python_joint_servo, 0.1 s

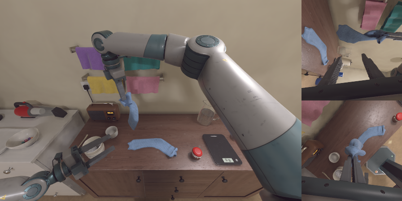R joints 113 -8 -93 68 107 -97 132, 593 151 506, 7 -9 -99, -83 -56 -1, 5. L joints 53 84 -103 142 -91 -29 -115, 428 204 345, 66 -75 -5, 22 13 97, 64. Torso joints 752. Base. Head 0 35. Camera 143 4 802, 82 0 -58, 0 -100 0
right.servo_j([1.966, -0.138, -1.619, 1.184, 1.876, -1.688, 2.295])
right.gripper.move(0.005)
left.servo_j([0.925, 1.467, -1.796, 2.477, -1.580, -0.508, -2.007])
left.gripper.move(0.064)
torso.move(0.752)
base.move(0.000, 0.000, 0.000)
head.move(0.000, 0.610)

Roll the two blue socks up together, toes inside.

right.servo_j([1.954, -0.106, -1.600, 1.241, 1.858, -1.653, 2.134])
left.servo_j([0.924, 1.466, -1.797, 2.476, -1.581, -0.509, -2.008])
head.move(-0.002, 0.610)
